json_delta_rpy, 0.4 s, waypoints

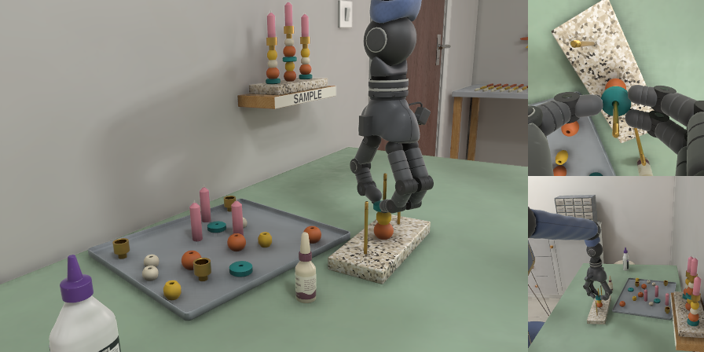R 583 -348 81, 0 0 -100, -75 67 1, 26, tips 0 -26 159, 15 22 160, -15 22 160. Base. Camera 461 391 343, 40 -87 -27, -91 -41 -4

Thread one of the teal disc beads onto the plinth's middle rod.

{"arm": {"position": {"x": 0.0, "y": 0.0, "z": 10.0}, "rotation": {"roll": -0.3, "pitch": 0.3, "yaw": 0.0}, "grip": 0.25, "thumb": {"thumb_x": 0.0, "thumb_y": -5.1, "thumb_z": 0.0}, "index": {"index_x": 0.0, "index_y": 8.1, "index_z": 0.0}, "middle": {"middle_x": 0.0, "middle_y": 8.2, "middle_z": 0.1}}, "base": {"forward": -0.3, "left": 0.4, "turn_left": 0.0}}
